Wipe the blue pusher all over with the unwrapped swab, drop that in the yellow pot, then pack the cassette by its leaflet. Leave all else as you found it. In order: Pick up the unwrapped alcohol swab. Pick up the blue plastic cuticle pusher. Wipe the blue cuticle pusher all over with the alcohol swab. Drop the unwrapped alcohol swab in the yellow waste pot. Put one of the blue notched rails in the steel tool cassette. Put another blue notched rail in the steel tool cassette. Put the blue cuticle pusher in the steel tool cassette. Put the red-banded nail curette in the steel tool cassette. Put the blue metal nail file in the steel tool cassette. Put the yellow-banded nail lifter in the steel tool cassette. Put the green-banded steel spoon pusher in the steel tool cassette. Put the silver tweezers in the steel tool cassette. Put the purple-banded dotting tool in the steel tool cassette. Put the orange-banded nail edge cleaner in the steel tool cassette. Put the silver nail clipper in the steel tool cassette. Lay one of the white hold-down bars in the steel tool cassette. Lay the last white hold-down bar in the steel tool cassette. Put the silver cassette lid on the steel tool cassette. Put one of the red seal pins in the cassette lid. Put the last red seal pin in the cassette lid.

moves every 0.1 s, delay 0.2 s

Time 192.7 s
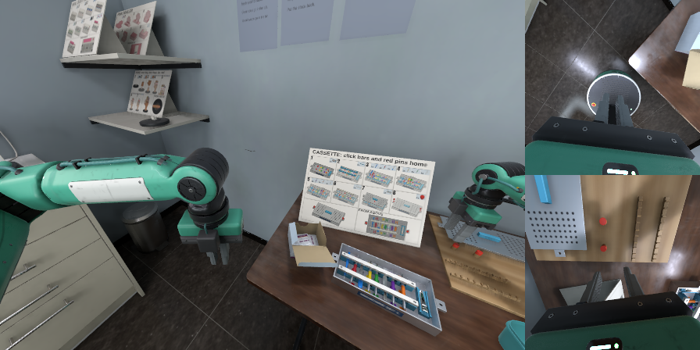C529 R656612349499600500466500406041e660556256 L477589311500600499600500501014e384545315

R564506513500508499500
R559505515500507499500
R552503515501507499500e486492541
R539502512501505499500
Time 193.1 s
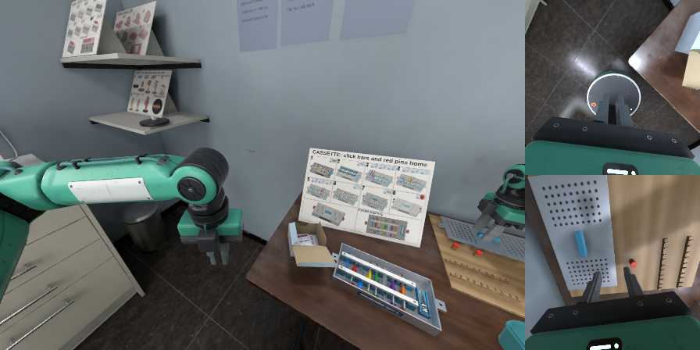C529 R684615353499600499455499411041e658555262 L477589311500600499600500501014e384545315

R526500508501503498500
R513499505
hold
hold
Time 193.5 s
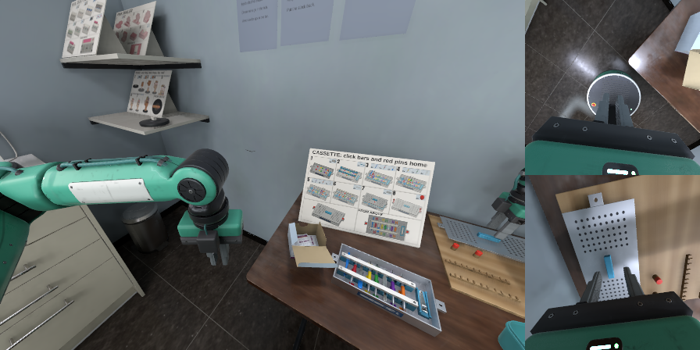C529 R700617357500600500449499414041e653554275 L477589311500600499600500501014e384546314

hold
hold
hold
hold
R498498500
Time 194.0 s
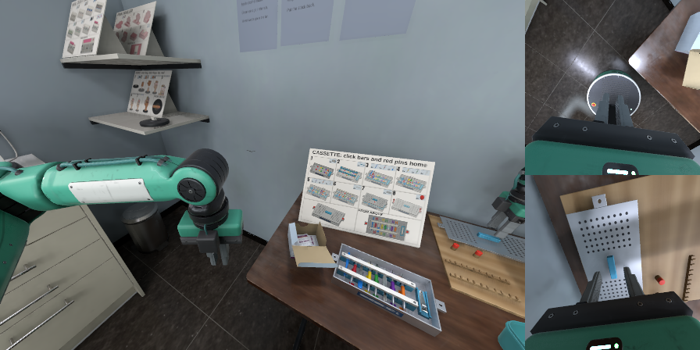C529 R700617357500600500449500414041e653554277 L477589311500600499600500501014e384546314

hold
hold
hold
R499505499500501500486
R499512499
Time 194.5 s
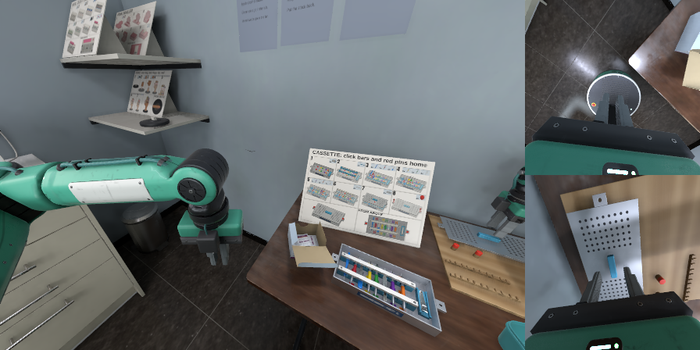C529 R700617358500600500449500414041e653554277 L477589311500600499600500501014e384546314

R499514499500500501500
R499512499
R499511499
R499510498
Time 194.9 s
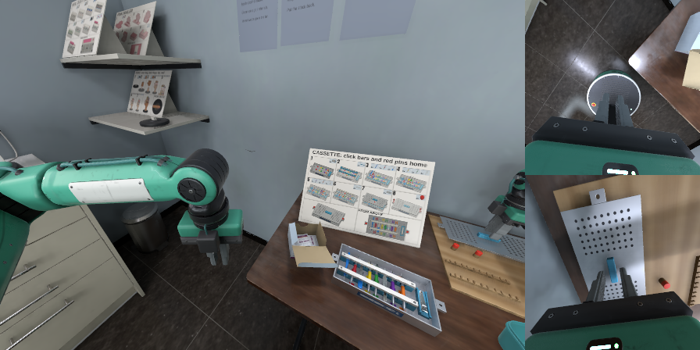C529 R700622358499600500449500414027e652556278 L477589311500600499600500501014e384546314

R499505498
hold
R499498499
R499498499500500499472
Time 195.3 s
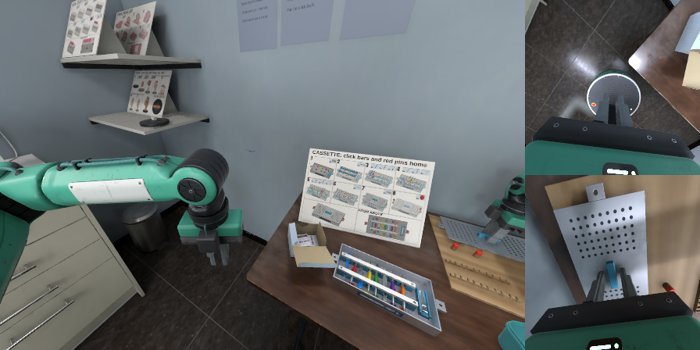C529 R700626357499600500449499414027e652557278 L477589311500600499600500501014e384546314

hold
hold
hold
hold
hold
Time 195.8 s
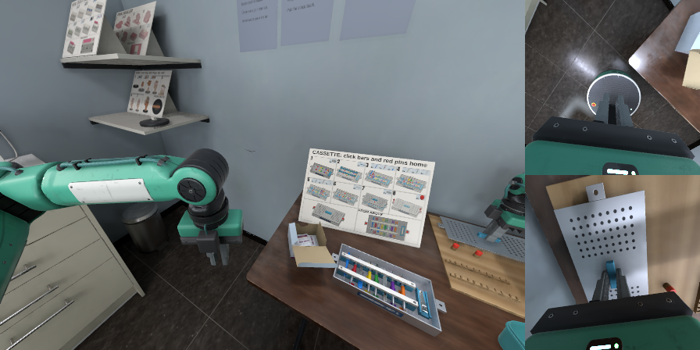C529 R700626358500600500449500414013e652557278 L477589311500600499600500501014e384546314

hold
hold
R499498498
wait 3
R499487498
R498476498
R494468495
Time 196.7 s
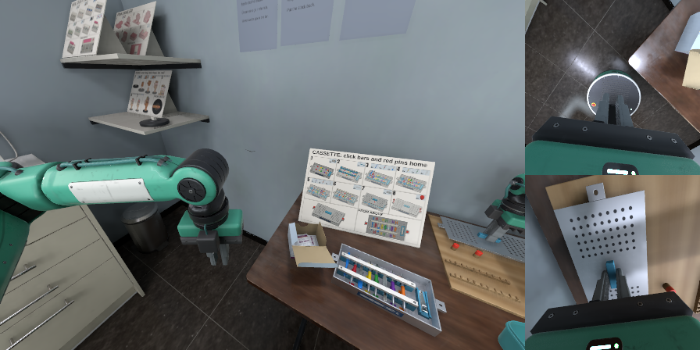C529 R700626357500600500449500414013e652557278 L477589311500600499600500501014e384546314

R488465490
R478465478500500501500
R467470468
R458481459
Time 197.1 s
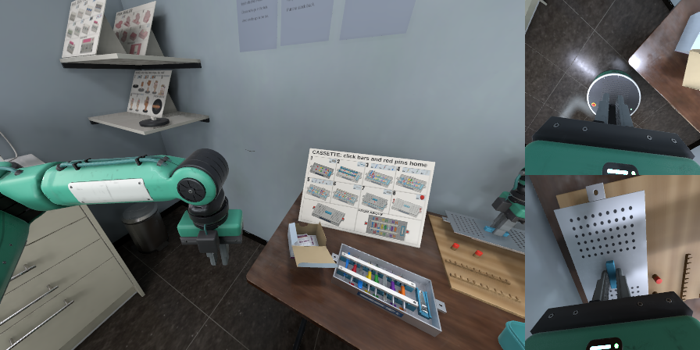C529 R699617356500600500449500414013e654554272 L477589311500600499600500501014e384546314

R452492454
R450498452
R449499453
R449499454500501501500e500527458
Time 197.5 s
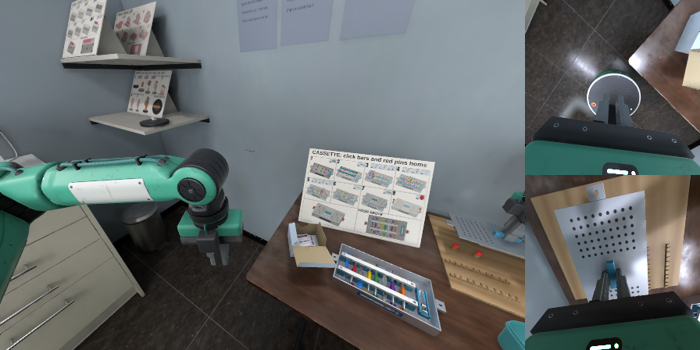C529 R682607340500600500449500414013e661559249 L477589311500600499600500501014e384546315

R448498456e497528463
R443498465e497520475
R437499478e498508490
R434500494e501497508
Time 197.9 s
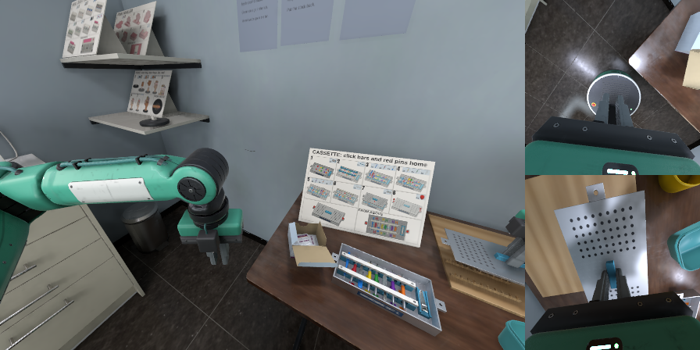C529 R661607321500600501448501415013e661572229 L477589311500600499600500501014e384546315

R433497507
R432499514
R433499516
R433500517
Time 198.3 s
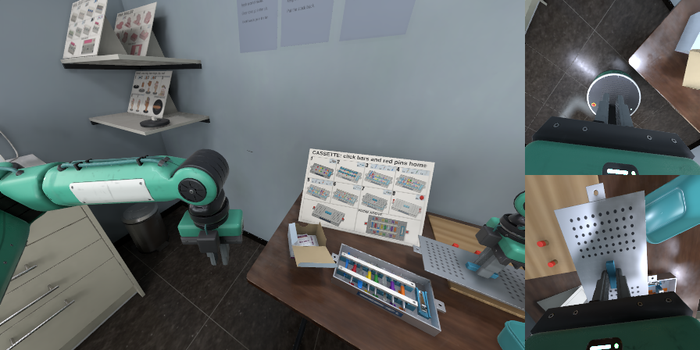C529 R634607317500600500448500415013e661571230 L477589311500600499600500501014e384546315

R434502517
R439510515500500501500
R446518513
R460519509e489483538
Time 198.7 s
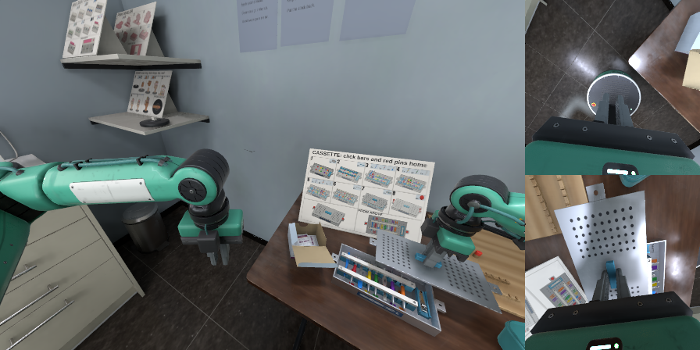C529 R607608325500600500448500415013e661559249 L477589311500600499600500501014e384546315

R474516506e491488527
R486508503
R494502500500500501500
hold
